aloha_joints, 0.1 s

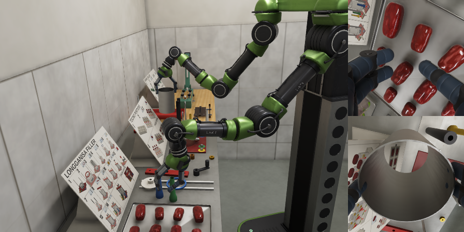R joints 39 30 100 24 -96 151, 552 -540 1094, 1 -1 -100, -100 -1 -1, 95, tips 0 -56 146, 12 56 147, -12 55 147. L joints 0 37 63 0 -111 0, 726 220 937, 48 0 -88, -88 0 -48, 29, tips 0 24 146, 12 -22 147, -12 -22 147. Torso joints 687. Base. Camera 871 1117 1567, -20 -91 -36, -97 23 -5
[0.001, 0.639, 1.095, -0.001, -1.931, -0.001, 0.23, 0.000, 0.024, 0.146, 0.012, -0.022, 0.147, -0.012, -0.022, 0.147, 0.675, 0.530, 1.752, 0.420, -1.679, 2.633, 0.75, 0.000, -0.056, 0.146, 0.012, 0.056, 0.147, -0.012, 0.055, 0.147, 0.687, 0.000, 0.000, 0.000]

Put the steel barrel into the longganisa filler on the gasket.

[0.001, 0.638, 1.096, -0.001, -1.932, -0.001, 0.23, 0.000, 0.024, 0.146, 0.012, -0.023, 0.147, -0.012, -0.023, 0.147, 0.573, 0.419, 1.943, 0.440, -1.768, 2.665, 0.63, 0.000, -0.040, 0.147, 0.012, 0.042, 0.148, -0.012, 0.041, 0.147, 0.687, 0.000, 0.000, 0.000]
